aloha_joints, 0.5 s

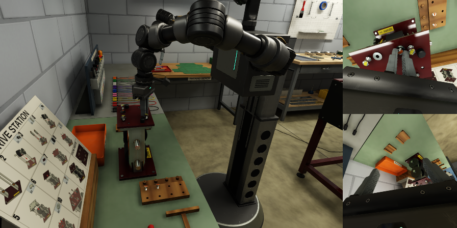R joints 119 70 -99 125 -70 19 95, 454 -333 1123, 25 40 -88, -85 53 0, 100. L joints 111 19 -117 90 -70 20 130, 569 179 1027, 0 0 -100, 51 86 0, 12. Torso joints 764. Camera 667 950 1394, -24 -87 -43, -97 24 4
[1.944, 0.330, -2.035, 1.574, -1.230, 0.352, 2.262, 0.11, 2.081, 1.225, -1.727, 2.185, -1.225, 0.327, 1.652, 0.91, 0.764]

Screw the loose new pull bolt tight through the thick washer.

[1.992, 0.305, -2.126, 1.598, -1.138, 0.392, 1.667, 0.07, 2.080, 1.223, -1.727, 2.184, -1.224, 0.327, 1.651, 0.91, 0.764]
